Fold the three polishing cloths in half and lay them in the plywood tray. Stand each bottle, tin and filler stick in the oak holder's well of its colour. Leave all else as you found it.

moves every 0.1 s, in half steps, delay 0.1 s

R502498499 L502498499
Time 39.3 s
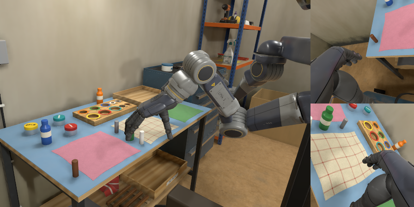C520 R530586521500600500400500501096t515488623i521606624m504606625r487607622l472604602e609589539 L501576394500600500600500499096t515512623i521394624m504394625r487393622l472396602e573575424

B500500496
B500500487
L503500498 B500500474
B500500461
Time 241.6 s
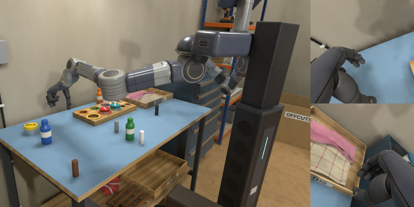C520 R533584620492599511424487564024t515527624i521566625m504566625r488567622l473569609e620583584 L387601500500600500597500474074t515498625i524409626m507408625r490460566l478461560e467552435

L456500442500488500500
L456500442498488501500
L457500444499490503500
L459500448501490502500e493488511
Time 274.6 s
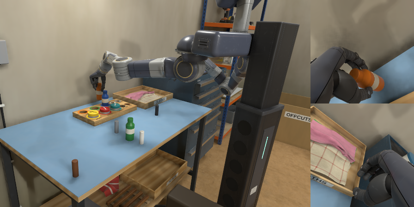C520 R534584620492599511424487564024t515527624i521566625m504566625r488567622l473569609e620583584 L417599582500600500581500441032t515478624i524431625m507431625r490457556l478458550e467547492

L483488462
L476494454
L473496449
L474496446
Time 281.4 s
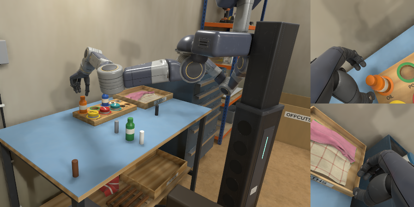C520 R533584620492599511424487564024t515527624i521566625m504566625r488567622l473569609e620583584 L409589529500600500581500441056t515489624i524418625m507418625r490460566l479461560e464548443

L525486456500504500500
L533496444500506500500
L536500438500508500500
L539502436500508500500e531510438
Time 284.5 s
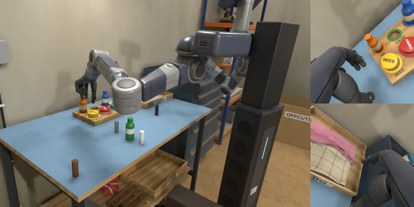C520 R533584620492599511424487564096t515488623i524604625m507606626r490541570l479539562e620583584 L426588498499600500574501432056t515489624i524418625m507418625r490460566l479461560e482553413

R502500496t500513501i500492500m500492499r500500496
R500500491500498500500t500516501i500489500m500488499
R497502483t500514501i500489500m500488500r500500499
R493504472497496499500t500512500i500489500m500487501
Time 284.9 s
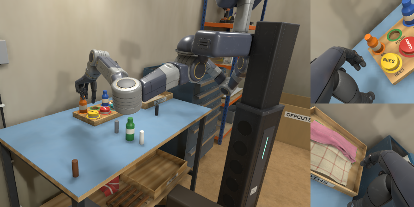C520 R533585618492599511423487563076t515503624i523593625m507595625r490540566l478539560e619583584 L426588498499600500574501432056t515489624i524418625m507418625r490460566l479461560e482553413

R489506460497494499500t500514500i500488500m500488500
R485508449497492499500t500512500i500489500m500488500
R480512437496490498500t500504500i500496500m500493500
R478512430496488498500t500502500i500495500m500495500
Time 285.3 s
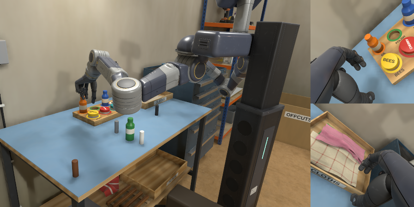C520 R529587607493599508420489559050t515516625i523580626m506580625r490540566l478539560e617585582 L426588498499600500574501432056t515489624i524418625m507418625r490460566l479461560e482553413

R478512425496488498500t500499500i500499500m500499500
R477514423496488498500t500505499i500496499m500497499r500500499l501500499e480504493
R477514423496488498500t500501500i500499500m500499500r500501500l501500500e478502494
R477516423495488499500t500507499i500496499m500496499r500500499l500500499e474504492
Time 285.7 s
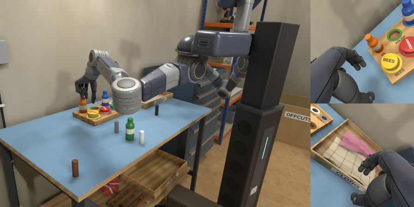C520 R523590590494600505414492551044t515518624i523577625m506577625r490540566l479539559e612587580 L426588498499600500574501432056t515489624i524418625m507418625r490460566l479461560e482553413

R476518426494490497500t500502500i500499500m500499500r500500501l500500501
R478518430496490498500t500499500
R477518432498490497500i500501501
R478518434498492497500
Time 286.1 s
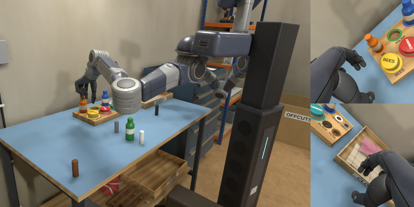C520 R518594574497600502410496544043t515519624i523576625m506576625r490540567l479539560e606588578 L426588498499600500574501432056t515489624i524418625m507418625r490460566l479461560e482553413

R478522434499492498500
R477522435499492498500
R479520438498492497500t500499500
R483518445498492497500e476498491
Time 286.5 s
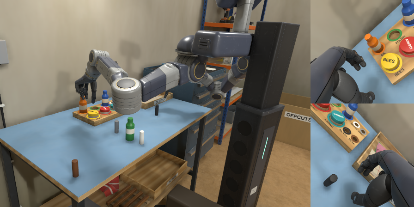C520 R512599560499600501408499539044t515518624i523576626m506576625r490540567l479539560e599589574 L426588498499600500574501432056t515489624i524418625m507418625r490460566l479461560e482553413

R487518457e484498493
R490518471500496500500
R496520484
R500522493
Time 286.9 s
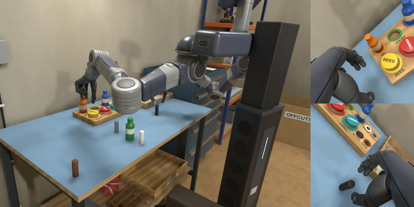C520 R509604553500600501407500536044t515517624i523576626m506576625r490540567l479539560e597589573 L426588498499600500574501432056t515489624i524418625m507418625r490460566l479461560e482553413

R502522496
R502518499
R503510501
hold
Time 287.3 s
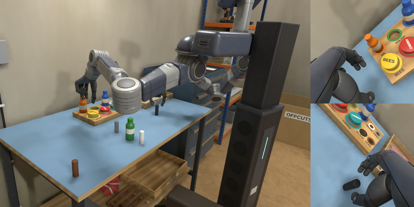C520 R509608553500600500407500536044t515517624i523576626m506576625r490540567l479539560e599591571 L426588498499600500574501432056t515489624i524418625m507418625r490460566l479461560e482553413

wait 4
R503498501
R504498502
hold
hold
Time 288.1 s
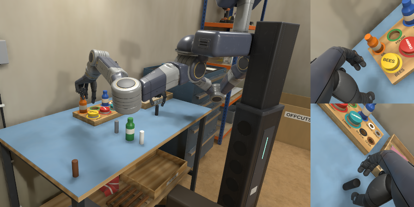C520 R509608553500600500407500536044t515517624i523576626m506576625r490540567l479539560e599592571 L426588498499600500574501432056t515489624i524418625m507418625r490460566l479461560e482553413

hold
R502502499t500505500i500495499m500496500
R502506496
R502508496t500501500i500499500m500499500
R501510497498500501500t500504500i500498500m500499500r500500499l500500499
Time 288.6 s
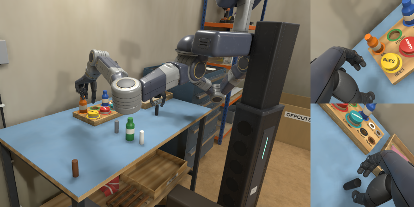C520 R509609552500600500407500536037t515521624i523572625m506573625r490540567l479539560e599592571 L426588498499600500574501432056t515489624i524418625m507418625r490460566l479461560e482553413

R502514499t500501500i500499500m500498500
R502516499t500505500i500498500
R502516499t500499500i500500501
R503516498t500499500
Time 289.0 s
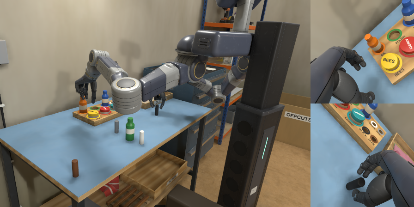C520 R509612552500600500407500536032t515524624i523571625m506571625r490540566l478539559e601594569 L426588498499600500574501432056t515489624i524418625m507418625r490460566l479461560e482553413

R503512498l501500501
R503506501i500500499
R503502501
hold
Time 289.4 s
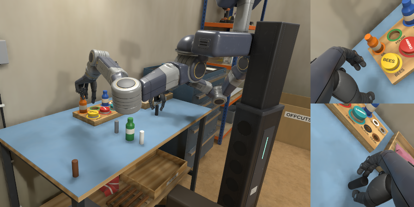C520 R509614552500600500407500536034t515522624i523571625m506571625r490540566l479539560e602595569 L426588498499600500574501432056t515489624i524418625m507418625r490460566l479461560e482553413

hold
Rt500504500i500497500m500497500
Rm500496500
Rt500504500i500497500m500496500
Rt500504500i500496500m500496500
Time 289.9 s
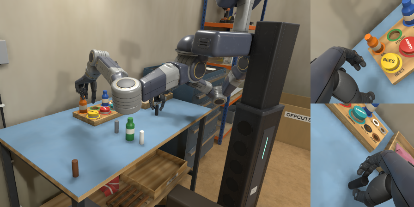C520 R509614552500600500407500536027t515526624i523568625m506567625r490540566l479539560e602595569 L426588498499600500574501432056t515489624i524418625m507418625r490460566l479461560e482553413

Rt500504500m500496500
Rt500504500i500496500m500496500
Rt500504500i500496500m500496500
Rt500503500i500496500m500496500
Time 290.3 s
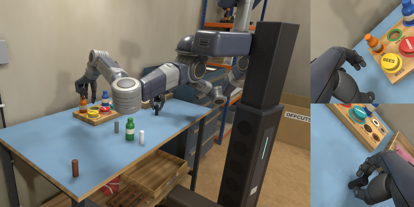C520 R509614552500600500407500536018t515531624i523563625m506563625r490540566l479539560e602595569 L426588498499600500574501432056t515489624i524418625m507418625r490460566l479461560e482553413

Rt500504500i500496500m500496500
Rt500499500i500496500m500501500
Ri500498500
Rt500505498i500500499m500498499l500500499
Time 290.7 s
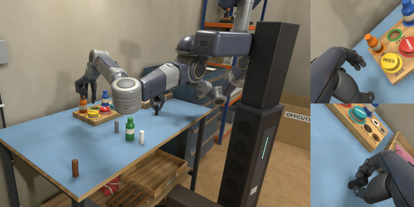C520 R509614552500600500407500536017t515530625i524560625m506562625r490540566l479539560e602595569 L426588498499600500574501432056t515489624i524418625m507418625r490460566l479461560e482553413

Rt501511497i499498499m500495498r500500497l500500498
Rt501507499i500499500m500496500l500500497
Ri500498499m500497499r500500497
Rt500506499i499496499m500496499r500500497l501501497
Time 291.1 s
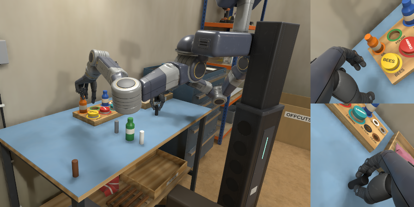C520 R509614552500600500407500536014t516532624i524561625m507561625r490540563l479539557e602595569 L426588498499600500574501432056t515489624i524418625m507418625r490460566l479461560e482553413

Rt500508498r500500497
Rm499495498r500500497l501501498
Rr500501497l500500498
Rl500500498
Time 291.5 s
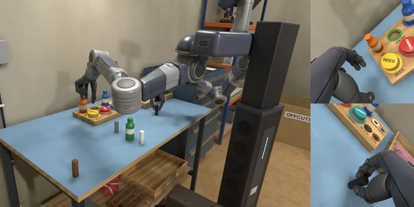C520 R509614552500600500407500536014t515532624i523561625m506561625r490540559l479540554e602595569 L426588498499600500574501432056t515489624i524418625m507418625r490460566l479461560e482553413

Rr500501498l500501498
hold
hold
Rr500501499l500501499
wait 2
R502494499
R500488500
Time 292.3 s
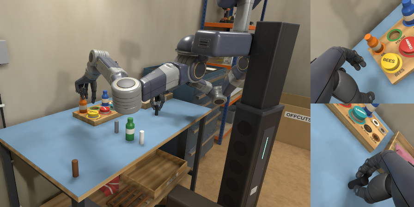C520 R509614552500600500407500536014t515532624i523561625m506561625r490542557l478542551e602595569 L426588498499600500574501432056t515489624i524418625m507418625r490460566l479461560e482553413

R500478500
R500470500
R498462501
R497460502502500499500
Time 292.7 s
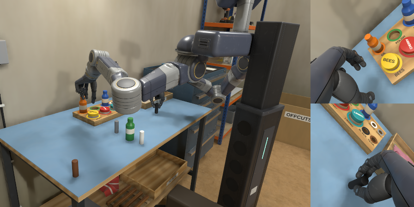C520 R509609552500600500407500536014t515532624i523561625m506561625r490542557l478542551e598592571 L426588498499600500574501432056t515489624i524418625m507418625r490460566l479461560e482553413

R486466503e469472518
R472476504
R457486509
R445494513
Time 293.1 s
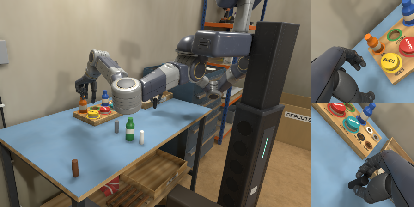C520 R504603553500600500407500536014t515532624i523561625m506561625r490542557l478542551e591586573 L426588498499600500574501432056t515489624i524418625m507418625r490460566l479461560e482553413

R440498511
R438500512t499509497r499501499
R438500512t499510497i500495498m500495498
R438498512t500511497m500494498
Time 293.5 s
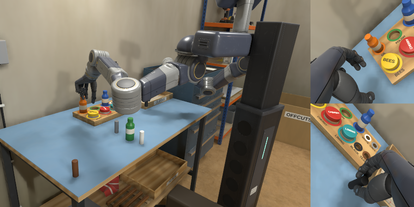C520 R489603556501600500407501536013t515533624i523561625m506561625r490542556l478542551e581580572 L426588498499600500574501432056t515489624i524418625m507418625r490460566l479461560e482553413

R438498512
R438500512
R438500512i499496499
R438498512
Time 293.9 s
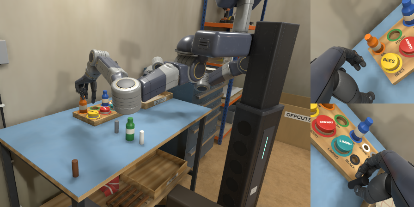C520 R475603559501600500407501536013t515533624i524560625m506561625r490543556l478542551e571573568 L426588498499600500574501432056t515489624i524418625m507418625r490460566l479461560e482553413

R442498512
R447498512
R455500510
R467500507
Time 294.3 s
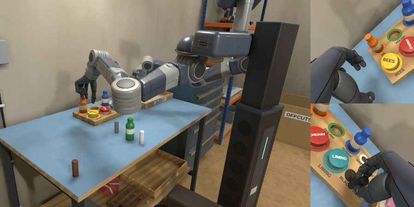C520 R462603562501600500407501536013t515533624i524560625m506561625r490543556l478542551e562566563 L426588498499600500574501432056t515489624i524418625m507418625r490460566l479461560e482553413

R480504505
R490508503
R498510501
R503510501
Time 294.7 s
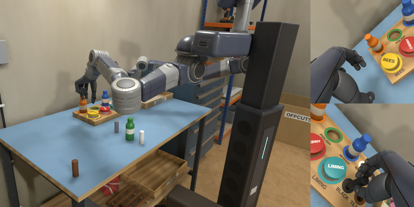C520 R457605563500600500407500536013t515533624i524560625m506561625r490543556l478542551e560564560 L426588498499600500574501432056t515489624i524418625m507418625r490460566l479461560e482553413

hold
hold
hold
R503500498
R503504498
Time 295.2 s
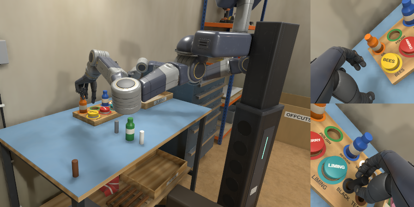C520 R457606563500600500407500536013t515533624i524560625m506561625r490543556l478542551e560564560 L426588498499600500574501432056t515489624i524418625m507418625r490460566l479461560e482553413

R503506498
R503510498
R503512498
R502512499e497496499
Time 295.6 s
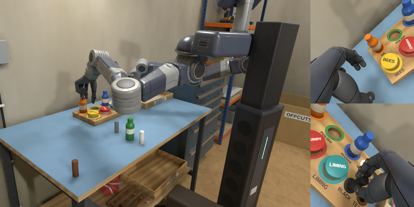C520 R457608563500600500407500536013t515533624i524560625m506561625r490543556l478542551e560565560 L426588498499600500574501432056t515489624i524418625m507418625r490460566l479461560e482553413

R502512499t502510497m500493497
R503510501
R504508500
R504504500
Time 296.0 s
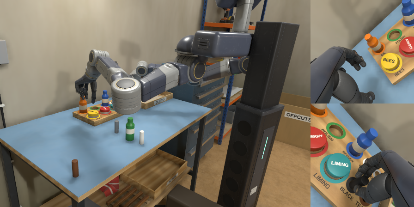C520 R457611563500600500407500536013t516533624i524560625m506560625r490543556l478542551e560565560 L426588498499600500574501432056t515489624i524418625m507418625r490460566l479461560e482553413

R504502500
hold
hold
Rt500505499i499497500m500497499
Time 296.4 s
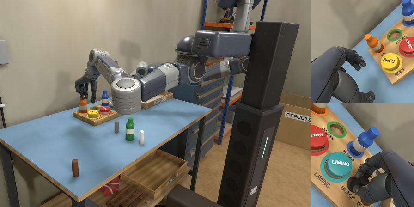C520 R457611563500600500407500536013t516533624i524560625m506560625r490543556l478542551e560566560 L426588498499600500574501432056t515489624i524418625m507418625r490460566l479461560e482553413

Rt499500500i500499500m500499500
Rt500499500i500502500m500502500
Rt500498500i500503500m500503500
Rt500497500i500504500m500504500
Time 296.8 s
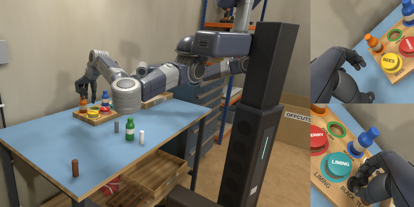C520 R457611563500600500407500536017t516531625i524562625m506562625r490543556l478542551e560566560 L426588498499600500574501432056t515489624i524418625m507418625r490460566l479461560e482553413

Rt500492500i500508500m500508500r500499502l500499501
Rt500488500i500512500m500512500r501497503l500500503
Rr500498506l500499504
hold
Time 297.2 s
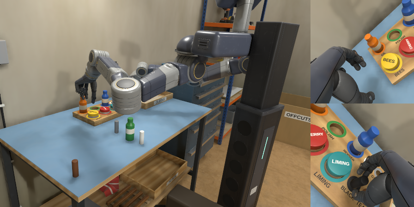C520 R457612563500600500407500536039t515520625i524574625m506574625r490540560l478541554e560566560 L426588498499600500574501432056t515489624i524418625m507418625r490460566l479461560e482553413

Rr500500503l501498504
Rr500500502
Rr500500502l501499503
Rr500500502
Rr500500502
